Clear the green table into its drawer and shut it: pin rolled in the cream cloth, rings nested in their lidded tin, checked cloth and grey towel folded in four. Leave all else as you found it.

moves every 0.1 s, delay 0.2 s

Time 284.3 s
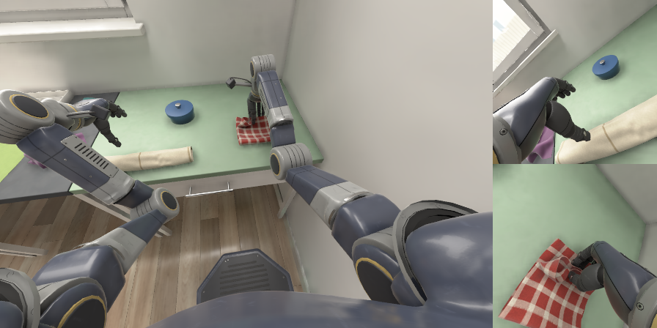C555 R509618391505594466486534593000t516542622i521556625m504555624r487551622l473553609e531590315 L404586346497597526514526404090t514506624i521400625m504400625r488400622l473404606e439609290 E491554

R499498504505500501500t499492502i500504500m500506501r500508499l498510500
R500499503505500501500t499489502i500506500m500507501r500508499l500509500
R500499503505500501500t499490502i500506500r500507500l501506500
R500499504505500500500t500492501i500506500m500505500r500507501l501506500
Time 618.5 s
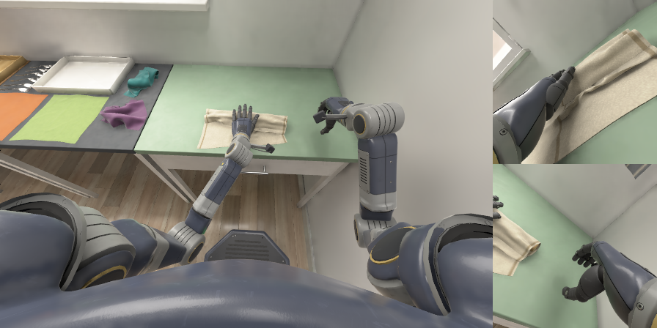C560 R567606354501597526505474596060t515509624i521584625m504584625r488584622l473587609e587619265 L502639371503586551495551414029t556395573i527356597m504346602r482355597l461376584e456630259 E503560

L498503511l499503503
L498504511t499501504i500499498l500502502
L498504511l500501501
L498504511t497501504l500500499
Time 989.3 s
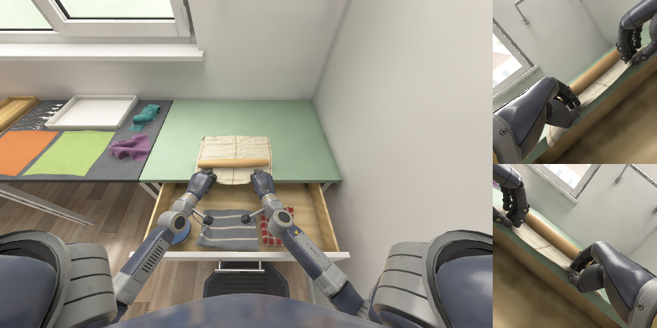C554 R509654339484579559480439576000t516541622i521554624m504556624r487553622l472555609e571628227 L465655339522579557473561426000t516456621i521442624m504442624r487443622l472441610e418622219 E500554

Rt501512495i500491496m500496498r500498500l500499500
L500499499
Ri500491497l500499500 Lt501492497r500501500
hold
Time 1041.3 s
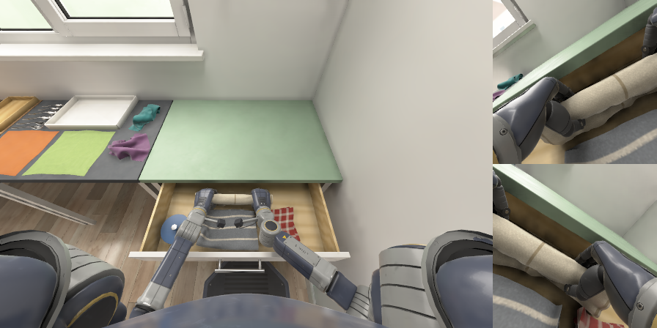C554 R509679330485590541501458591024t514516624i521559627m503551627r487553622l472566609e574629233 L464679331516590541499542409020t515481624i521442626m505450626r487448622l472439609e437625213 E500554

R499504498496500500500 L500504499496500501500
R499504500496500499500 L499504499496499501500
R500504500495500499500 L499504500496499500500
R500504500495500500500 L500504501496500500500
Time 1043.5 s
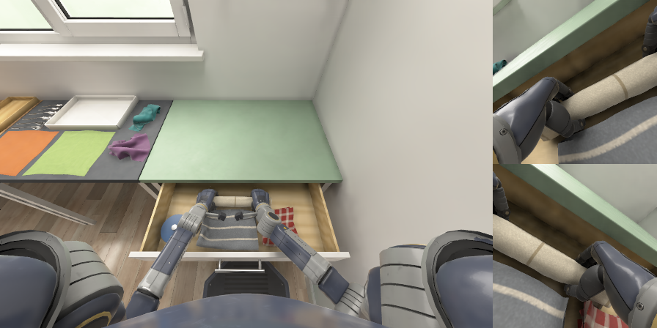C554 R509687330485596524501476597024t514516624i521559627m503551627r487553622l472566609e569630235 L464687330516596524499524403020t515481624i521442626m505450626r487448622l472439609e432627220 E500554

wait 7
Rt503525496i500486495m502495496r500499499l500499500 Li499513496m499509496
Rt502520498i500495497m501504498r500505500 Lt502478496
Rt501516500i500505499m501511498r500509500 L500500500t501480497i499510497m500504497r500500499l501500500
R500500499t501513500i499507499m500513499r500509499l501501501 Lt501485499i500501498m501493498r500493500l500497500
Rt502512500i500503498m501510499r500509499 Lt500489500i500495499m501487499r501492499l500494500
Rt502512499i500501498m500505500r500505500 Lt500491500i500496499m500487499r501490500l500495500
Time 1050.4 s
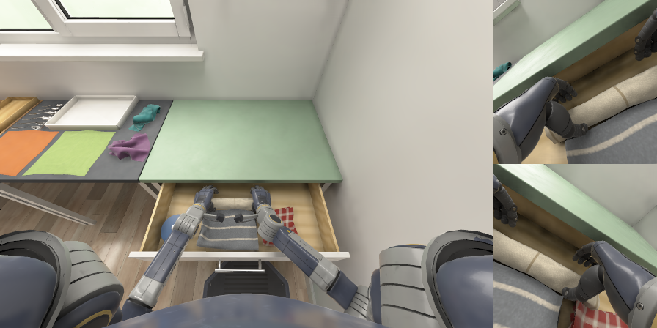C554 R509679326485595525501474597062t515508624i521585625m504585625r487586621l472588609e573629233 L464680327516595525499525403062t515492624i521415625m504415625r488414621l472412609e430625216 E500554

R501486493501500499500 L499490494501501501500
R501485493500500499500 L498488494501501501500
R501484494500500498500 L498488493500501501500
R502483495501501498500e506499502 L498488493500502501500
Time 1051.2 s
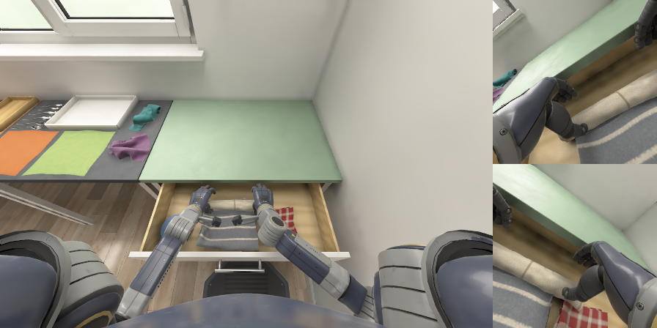C554 R510665322489595528501472596062t515508624i521585625m504585625r487586621l472588609e578628233 L463671323515595526495527404062t515492624i521415625m504415625r488414621l472412609e426622211 E500554

R506474501501502497500 L494490495500501502500
R507474501501502498500 L492490496500501502500m500501500l500499499
R507474502501502498500 L491490497t500499500r500501500l500501500
R508476503501502497500 L490491497500501501500t500497500i500501500r500501500
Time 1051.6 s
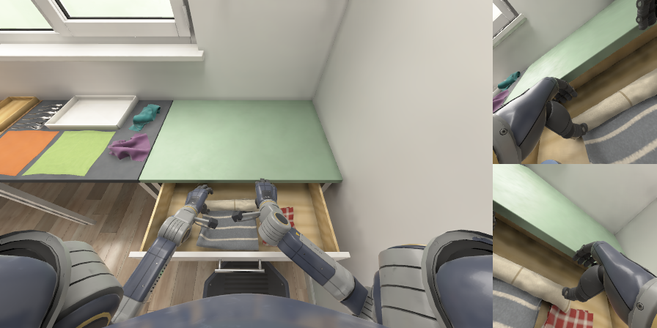C554 R514653322494595530503471596062t515508624i521585625m504585625r487586621l472588609e576628232 L459666320512596526493527404061t515491624i521416625m504415625r488415621l472413609e423619209 E500554

R510479506501502497500 L490492496500501502500t500499500r500501500
R512482509501502498500t500499500i500501500m500501500r500501500l500501500 L490491497500501502500t500498500i500501500r500502500l500501500e489494499
R515485512501502499500 L490491497499501502500i500501500m500501500r500501500l500501500e488494500
R516488515501502499500t500498500i500501500m500502500 L490491497t500498500r500501500l500501500e490494499
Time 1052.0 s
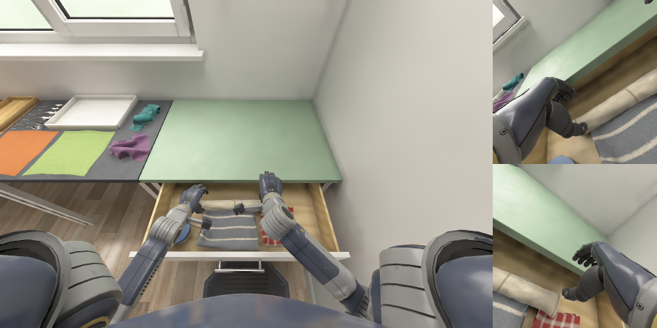C554 R518644325499595531505469595062t515508624i521585625m504585625r487586621l472588609e572629233 L455662319510596526491527404058t515490624i521416625m504416625r488416621l473414609e419617208 E500554

R517490517501502499500i500501500m500501500l500501500 L490491497500501502500t500499500i500501500m500502500e491494497
R519491518501502499500i500502500m500501500r500501500 L490491496t500499500m501500500r500502500l500501500e491493497
R519491519501503500500m500501500 L490491496500500502500t500494500i500504500m500501500l500501500e491493498
R519492519501503499500t500499500r501502500l500501500 L490491497500500502500t500499500i500501500l500502500e491494498
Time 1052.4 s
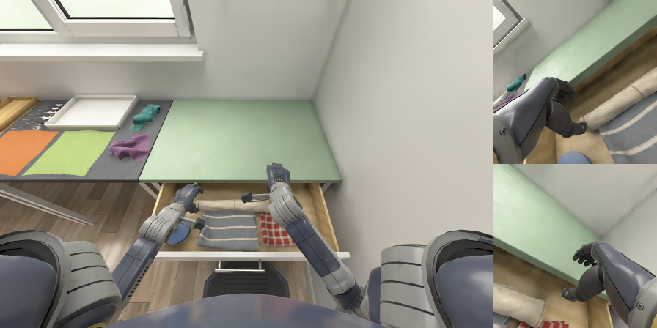C554 R526639332501595532507468595065t515507624i521587625m504587625r487587621l472590609e567631233 L450658318509596525489526404056t516488624i521417625m504417625r488417621l473415609e415614207 E500554

R519492519501503499500m500501500 L490491497500501502500t500493500i500504500m500503500e492494499
R519491519501502499500t500498500i500501500m500502500r500502500 L490491497499501502500t499501500i500501500r500501500
R519491518501502499500 L490490497499501502500
R519492518501502499500i500501500l500501500 L490491496500501502500m500501500r500502500l500501500
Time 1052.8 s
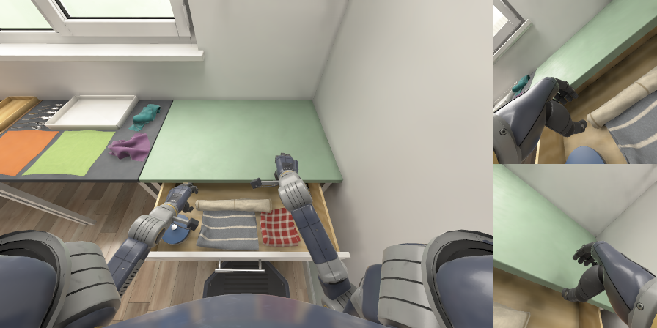C554 R534635341503595533511467594067t515506624i521588625m504588625r488589621l472591609e559632236 L446654317506597524488525404048t515483624i521421625m504419625r488419621l473417610e411611206 E500554

R519492519501503500500i500501500 L490491496r500501500
R517492516501503500500 L492492497500501501500
R510495508 L496495498
hold
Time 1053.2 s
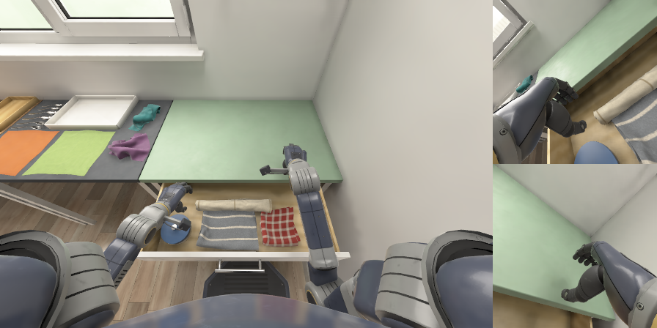C554 R541632348505594533514467593069t515505624i521589625m504589625r487589621l472591609e552633240 L442651316504597524486525404050t515486624i521421625m504420625r488420621l473418610e408608206 E500554

hold
R500499499
hold
hold
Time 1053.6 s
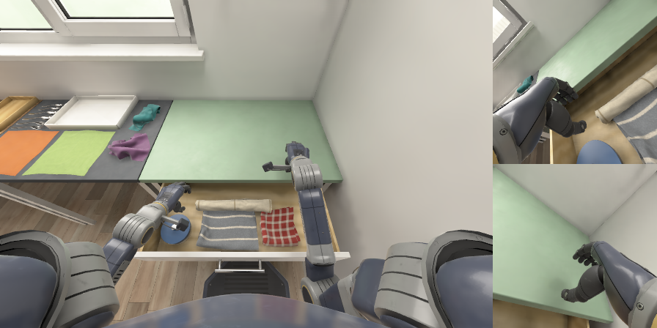C554 R543632350505594533514466593069t515505624i521589625m504589625r487589621l472590609e549633242 L441650316504597524485524404050t515486624i521421625m504420625r488420621l473418610e406607206 E500554

B495500500
B484500500
B471500500
B458501500
B448501499
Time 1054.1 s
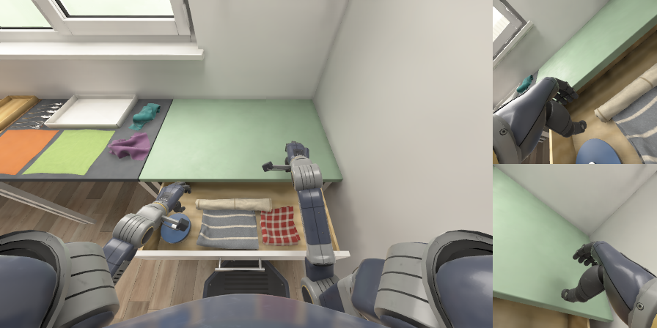C555 R543632349505594533514467593069t515505624i521589625m504589625r487589621l472590609e550633238 L441651315504597523485524404050t515486624i521421625m504420625r488420621l473418610e406606201 E500554

B442501499
L500500500 B440501500
B441501500
B445501500
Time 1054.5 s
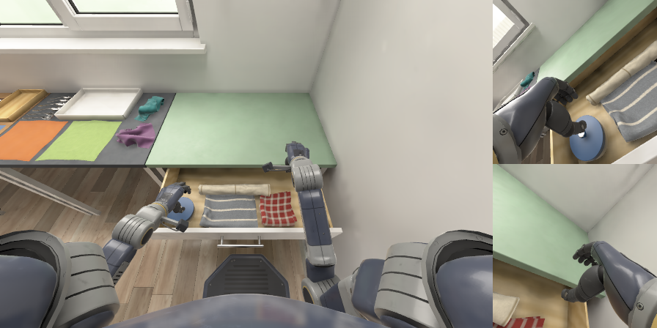C554 R543631349505594534514466593069t515505624i521589625m504589625r487589621l472590609e549633239 L441650316504597524485524404050t515486624i521421625m504420625r488420621l473418610e406607202 E500554

B453501500
B464500500
B477500500
B490500500
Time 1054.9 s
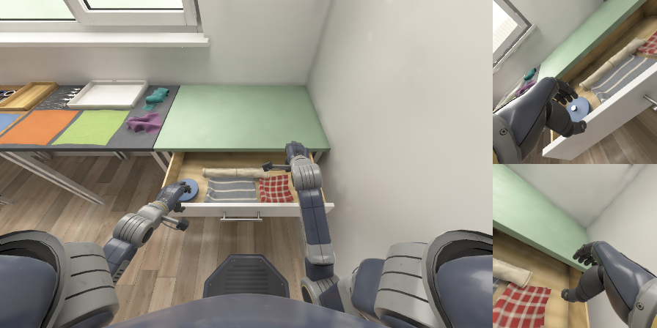C554 R543631350505594534514466593069t515505624i521589625m504589625r487589621l472590609e549633242 L441650317504597524485525404050t515486624i521421625m504420625r488420621l473418610e406607205 E500554

hold
hold
hold
hold
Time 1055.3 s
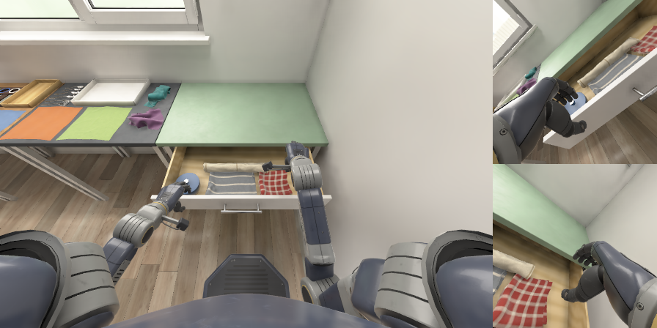C554 R543632350505594533514466593069t515505624i521589625m504589625r487589621l472590609e549633243 L441651316504597524485524404050t515486624i521421625m504420625r488420621l473418610e406607206 E500554

hold
L505502490502499500500t500502500i500498500m500498500r500498500l500498500
L509506482504498500500t500504500i500496500m500496500r500496500l500495500
L512506478506497500500i500496500r500496500
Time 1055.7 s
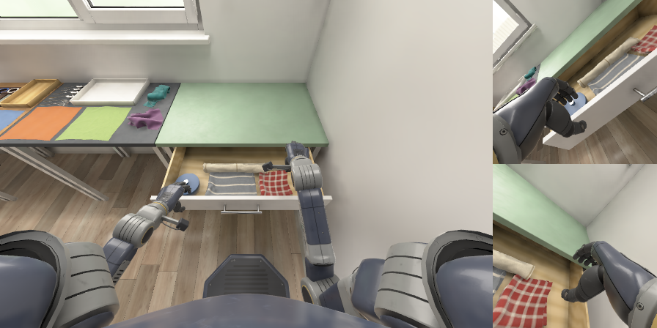C554 R543631350505594534514466593069t515505624i521589625m504589625r487589621l472590609e549633243 L441651316504597524486525404050t515486624i521421625m504420625r488420621l473418610e408606204 E500554

L512505478506497499500t500504500i500497500m500497500r500497500
L512506479505497499500t500504500i500497500m500497500r500497500l500498500
L511508481505498499500i500497500m500497500r500497500l500498500
L510509485505498499500t500503500i500496500m500496500r500496500l500497499
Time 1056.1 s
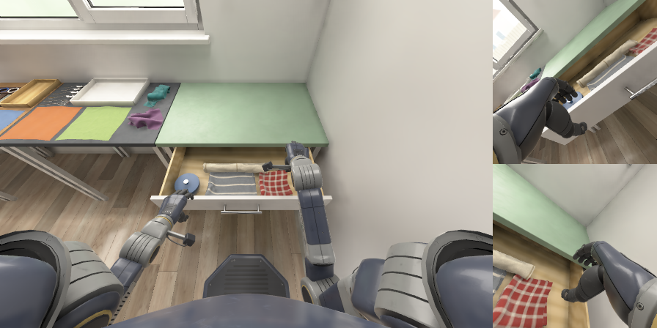C554 R543632350505594533514466593069t515505624i521589625m504589625r487589621l472590609e549633243 L446653307503595532490533406059t515490624i521416625m504416625r488416621l473413609e422602190 E500554

L510510488505498499500t500503500
L509513492505498500500t500503500i500497500m500497500r500497500l499497499
L507515496506499500500t500503500i500497500m500497500r500497500l499495499
L506515499506499499500
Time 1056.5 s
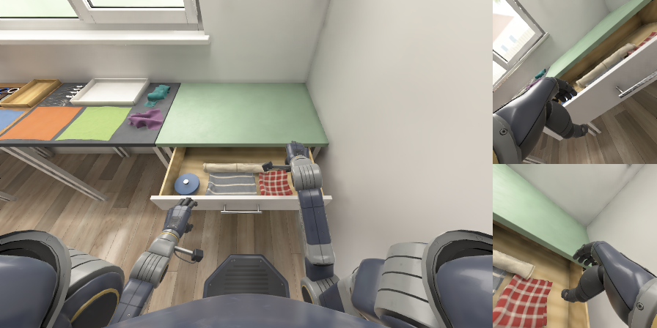C554 R543632350505594533514466593069t515505624i521589625m504589625r487589621l472590609e549633243 L450657301503592540493540409067t515494624i521412625m504412625r488411621l473412609e436599183 E500554

L506516500505499499500t500503500i500497500m500497500r500497500l500497499
L506516500505498500500l500498499
L506516500506498500500t500503500i500497500m500497500r500497500l500498499
L506516500506499499500
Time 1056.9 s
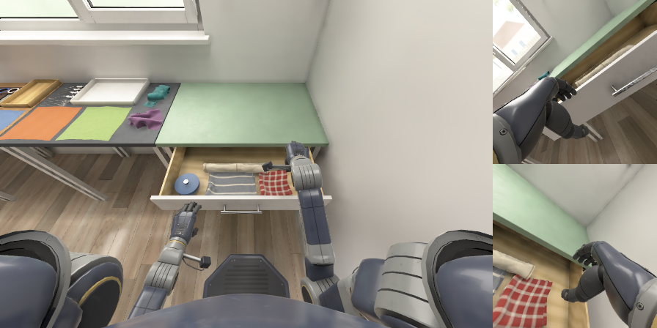C554 R543632350505594533514466593069t515505624i521589625m504589625r487589621l472590609e549633243 L453664301502588547495547412073t514497624i521409625m504409625r488408621l472406608e446601183 E500554

L506517500506499499500t501503500i500497500m500497500r500497500l499496498
L506517501506499500500
L506516501506499500500t500503500i500498500m500497500r500498500l499494498
L505514501505499500500t500502500
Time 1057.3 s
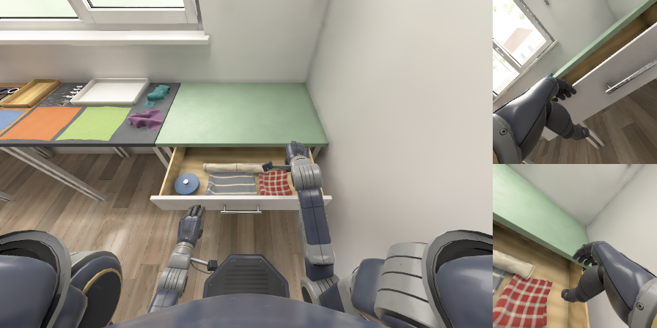C554 R543632350505594533514466593069t515505624i521589625m504589625r487589621l472590609e549633243 L455670302502584555498555416078t515500624i521406625m504406625r488406622l473408608e452604185 E500554

L505512502504499500500m500499500r500499500
L503508504503499499500
L501504506
L501501508500500500500
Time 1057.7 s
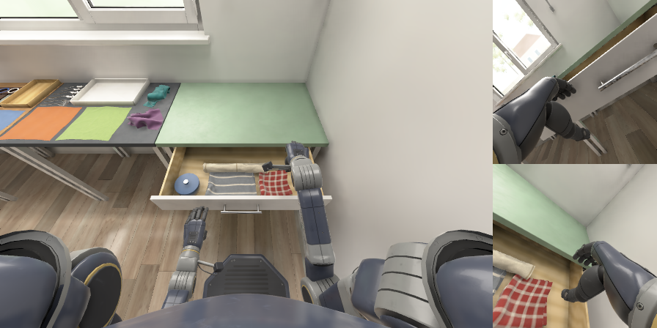C554 R543632350505594533514466593069t515505624i521589625m504589625r487589621l472590609e549633243 L457677303501579561499561421084t515503624i521404625m504404625r487404622l473404607e457607189 E500554

L500500508
hold
hold
L500499499
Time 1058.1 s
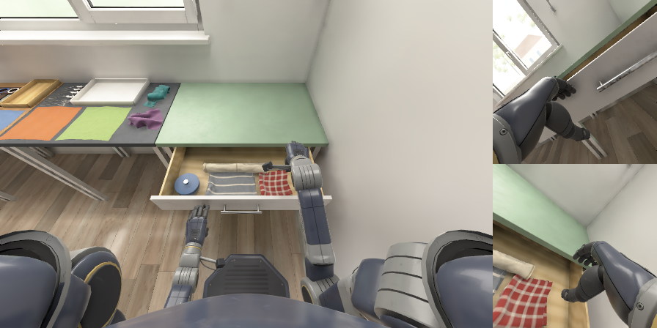C554 R543632350505594533514466593069t515505624i521589625m504589625r487589621l472590609e549633242 L458678306500579562499562421084t515503624i521404625m504404625r487403622l472404606e458610192 E500554

hold
L500499500
L500500503
L500500506
L499500505
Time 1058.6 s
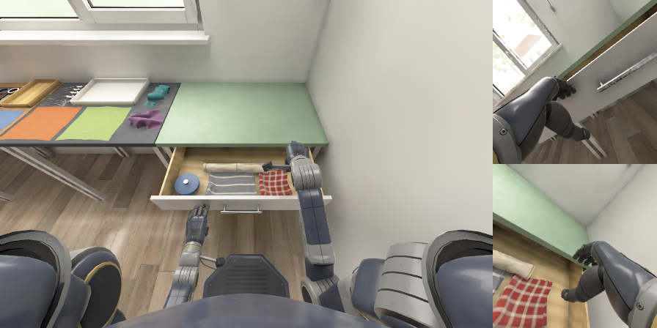C554 R543632350505594533514466593069t515505624i521589625m504589625r487589621l472590609e549633243 L458678307501579562499562421084t515503624i521404625m504404625r487403622l472404606e458610192 E500554

L499500504
L500500504
L500500504
L500500505
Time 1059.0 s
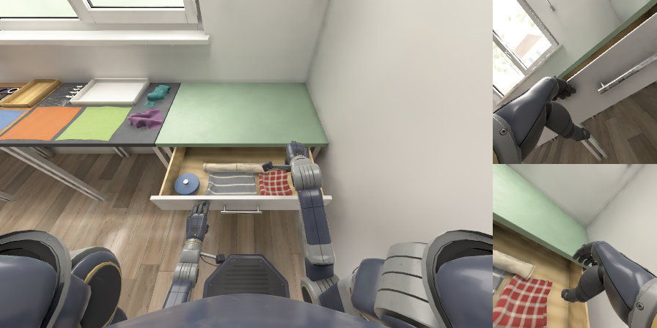C554 R543632350505594533514466593069t515505624i521589625m504589625r487589621l472590609e549633242 L458678309501579562499562421083t515503624i521405626m504404625r487403622l472404606e458612193 E500554

L500500507i500498500
L500500509501500500500
L500500510i500497499
L500500512m500498500
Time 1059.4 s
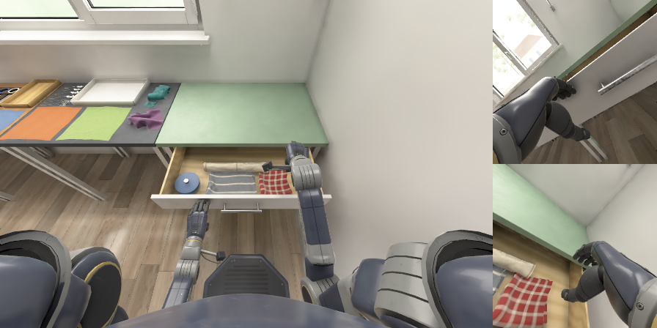C554 R543632350505594534514466593069t515505624i521589625m504589625r487589621l472590609e549633243 L458678311501578562499562422082t515503624i521406626m504405625r487403622l472404606e457613195 E500554

L500500514i500496499
L500500515
L500500517
L500500518501500500500i499496499
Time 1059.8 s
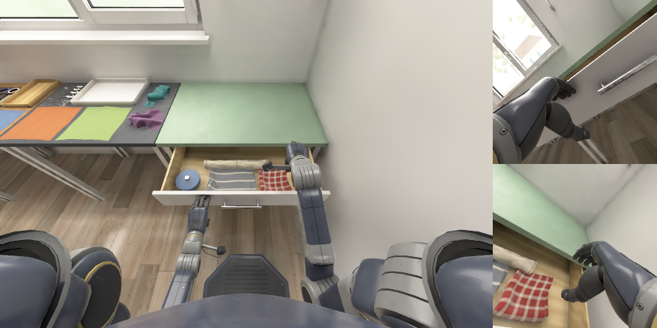C554 R543632350505594534514466593069t515505624i521589625m504589625r487589621l472590609e549633243 L458678317501578563499563422083t515503624i521405625m504404625r487403622l472404606e457616199 E500554

L500500519m501498500
L500499520i499496500
L500499520
L499499520501500500500i500495500
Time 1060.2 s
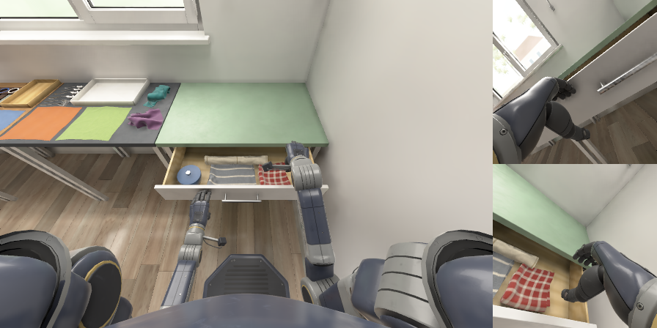C554 R543632350505594533514466593069t515505624i521589625m504589625r487589621l472590609e549633243 L458678325501577563499563423083t515503624i521405625m504404625r487403622l472404606e456620204 E500554

L499499519m499500500
L500499519i500495499
L500499520501499500500m499501500
L500499520i500495498m500501500
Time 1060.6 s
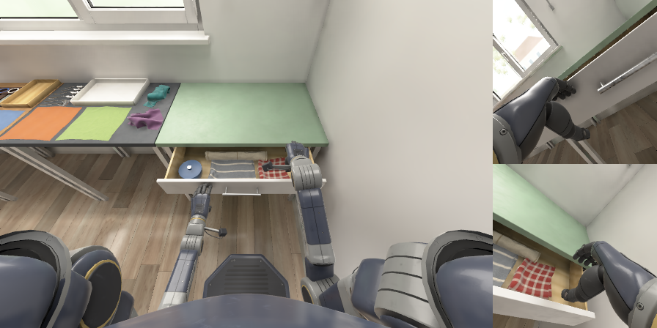C554 R543632350505594533514466593069t515505624i521589625m504589625r487589621l472590609e549633243 L458678332501577564499564423084t515503624i521404626m504403625r487403622l472404606e456623208 E500554

L499499519501500500500
L499499519
L500499519501500500500
L500499519i500494499
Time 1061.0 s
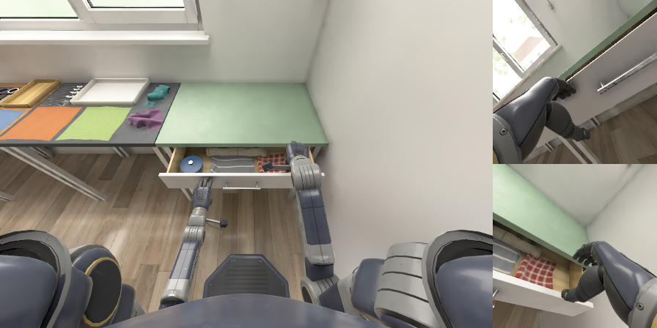C554 R543632350505594533514466593069t515505624i521589625m504589625r487589621l472590609e549633243 L458678341500576565499565424083t515503624i521405625m504404625r487403622l472404606e455627217 E500554

L499499519501500500500
L499499520
L500499520
L500499519501500500500
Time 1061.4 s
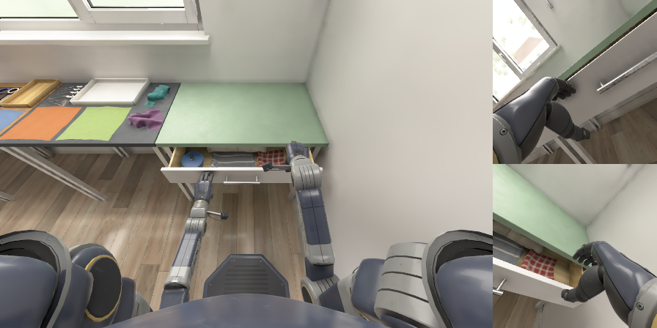C554 R543632350505594533514466593069t515505624i521589625m504589625r487589621l472590609e549633242 L458679348500576565499565424084t515503624i521404625m504404625r487403622l472404606e455629222 E500554

L500499519i501494499
L500498518501500500500
L500498518501500500500
L500499517
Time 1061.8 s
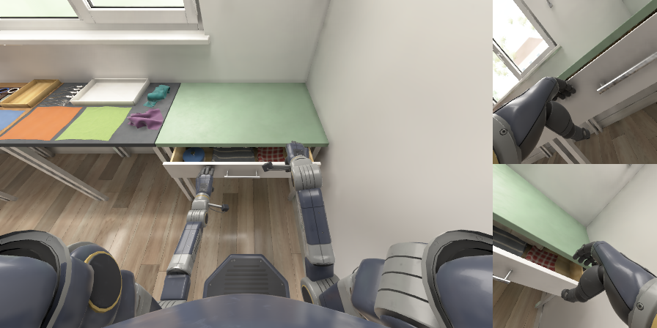C554 R543632350505594533514466593069t515505624i521589625m504589625r487589621l472590609e549633242 L458679356500575566499566425084t515503624i521404625m504404625r487403622l472404606e453631229 E500554

L500499516501500500500
L500499514
L500499513501500500500
L500499513
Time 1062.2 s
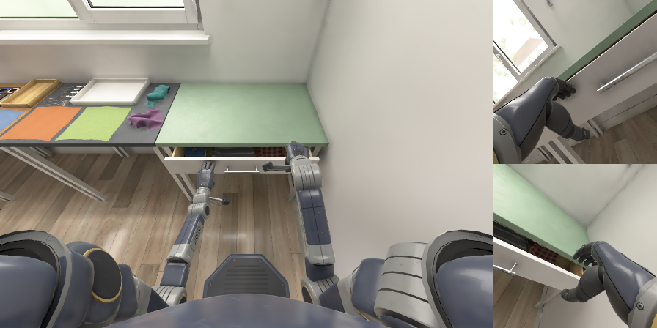C554 R543632350505594533514466593069t515505624i521589625m504589625r487589621l472590609e549633242 L458679364500574567499567426084t515503624i521404626m504404625r487403622l472404606e449632238 E500554

L500499512
L500499511
L500498511i500495498
L500498510501500500500
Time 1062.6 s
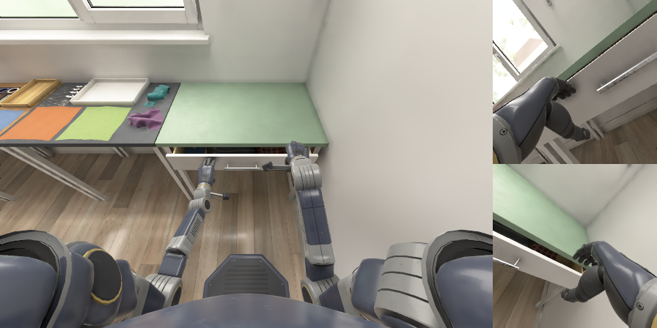C554 R543632350505594533514466593069t515505624i521589625m504589625r487589621l472590609e549633242 L458679369501574567500567426084t515503624i521403626m504404625r487403622l472404606e444633243 E500554

L500499508
L500499507i500494499
L500499507
L500499507e493499510
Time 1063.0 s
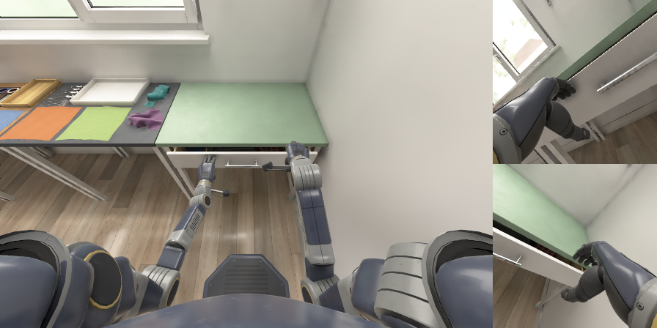C554 R543632350505594533514466593069t515505624i521589625m504589625r487589621l472590609e549633242 L458679372501573568500568427084t515503624i521404625m504404625r487403622l472404606e443633247 E500554

L500499506
L500498506
L500498505
L500499504501500500500
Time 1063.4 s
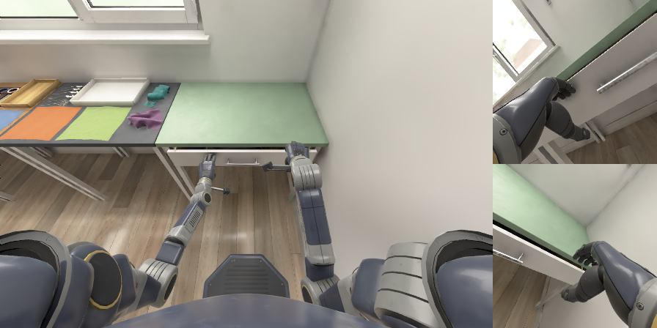C554 R543632350505594533514466593069t515505624i521589625m504589625r487589621l472590609e549633242 L458679375501573568500568427084t515503624i521404625m504404625r487403622l472404606e440632251 E500554

L500499503
hold
L500498501
Li501494500
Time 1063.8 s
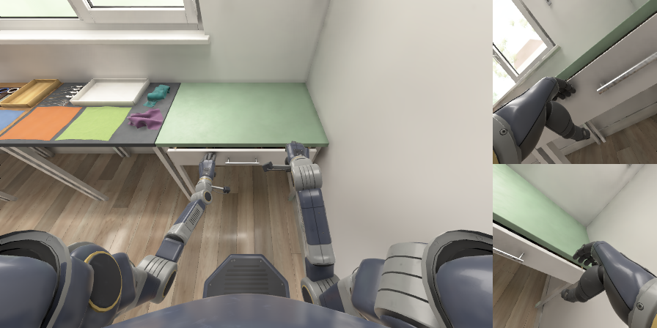C554 R543632350505594533514466593069t515505624i521589625m504589625r487589621l472590609e549633242 L458679377501573568499568427084t515503624i521404625m504404625r487403622l472404606e439632252 E500554

hold
hold
L500499501
L500499502i500495498
L500499503
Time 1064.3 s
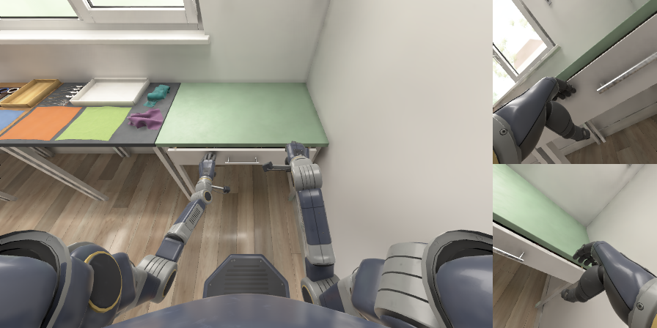C554 R543632350505594533514466593069t515505624i521589625m504589625r487589621l472590609e549633242 L458679377501573568499568427084t515503624i521403626m504404625r487403622l472404606e439632252 E500554

L500499504
L500499504i500496498
L500499504
L500499503i500496499
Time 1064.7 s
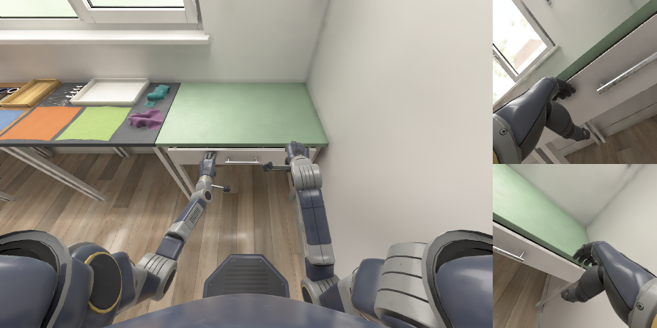C554 R543632350505594533514466593069t515505624i521589625m504589625r487589621l472590609e549633242 L458679378501573568499568427084t515503624i521403625m504404625r487403622l472404606e439632254 E500554

L500499503
L500499503
L500499503
L500499502
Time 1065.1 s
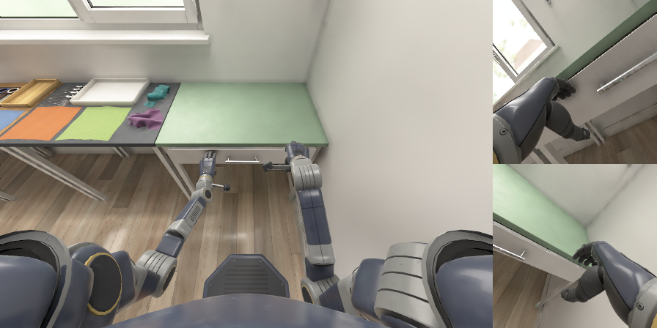C554 R543632350505594533514466593069t515505624i521589625m504589625r487589621l472590609e549633242 L458679380501573568500568427084t515503624i521403625m504404625r487403622l472404606e439631256 E500554

L500499502
Li500497500
L500499501
L500499501
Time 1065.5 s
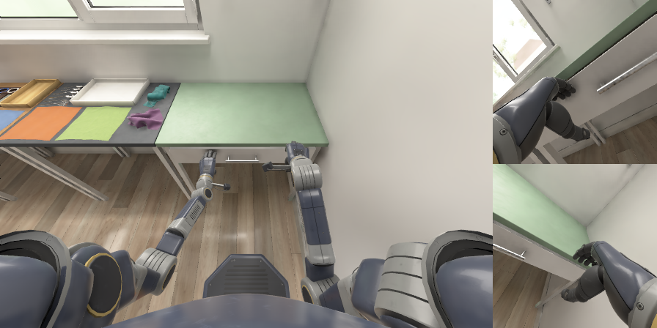C554 R543632350505594533514466593069t515505624i521589625m504589625r487589621l472590609e549633242 L458679380501573568499568427084t515503624i521403625m504404625r487403622l472404606e438631257 E500554

L500499502
hold
L500500501
L500500501
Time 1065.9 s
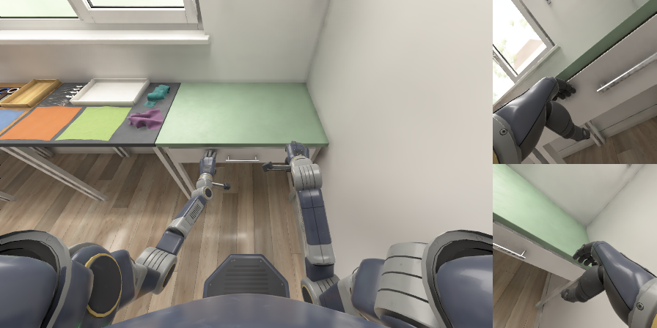C554 R543632350505594533514466593069t515505624i521589625m504589625r487589621l472590609e549633242 L458679381501573569499569427084t515503624i521404626m504404625r487403622l472404606e438631257 E500554

L500499502
hold
L500500501
L500500501
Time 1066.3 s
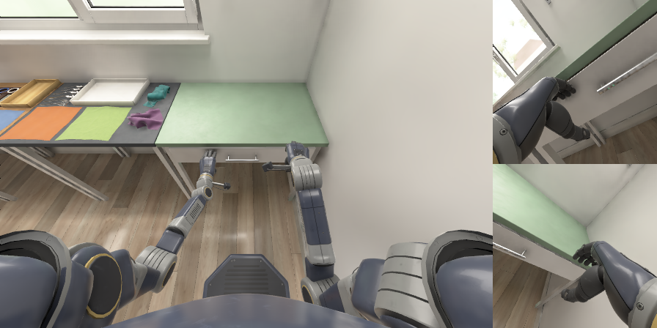C554 R543632350505594533514466593069t515505624i521589625m504589625r487589621l472590609e549633242 L458679382501573569499569427084t515503624i521404626m504404625r487403622l472404606e438631258 E500554

L500500502
hold
L500499502
hold
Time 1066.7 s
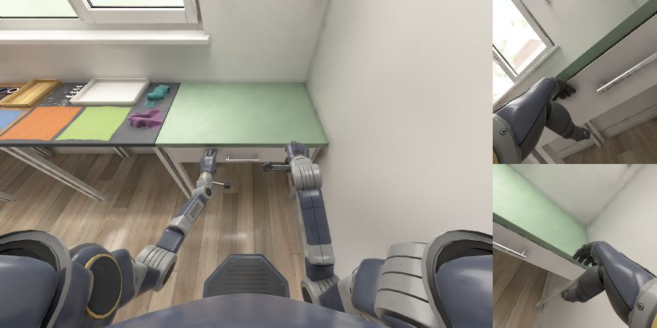C554 R543632350505594533514466593069t515505624i521589625m504589625r487589621l472590609e549633242 L458679382501573569499569427084t515503624i521403626m504404625r487403622l472404606e438631258 E500554

L500499501
L500500501
L500500502i501496499
hold
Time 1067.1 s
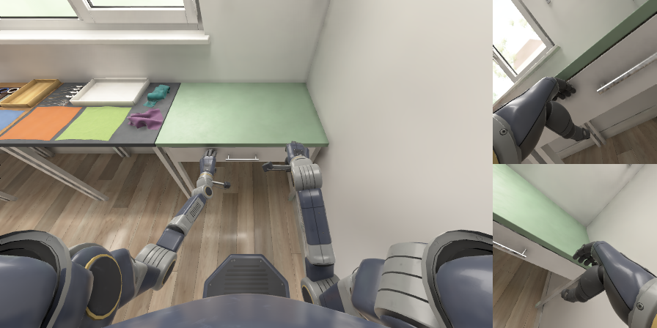C554 R543632350505594533514466593069t515505624i521589625m504589625r487589621l472590609e549633242 L458679382501573569499569427084t515503624i521404626m504404625r487403622l472404606e438631259 E500554

L500500501
L500499501
L500499502i500497499
hold
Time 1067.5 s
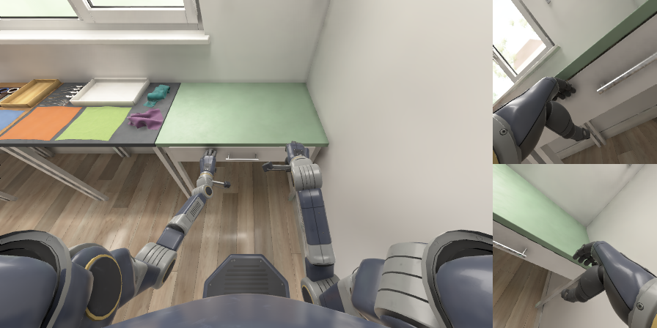C554 R543632350505594533514466593069t515505624i521589625m504589625r487589621l472590609e549633242 L458679383501573569500569427084t515503624i521403625m504404625r487403622l472404606e438630260 E500554

L500500501
L500500501
L500500502
hold
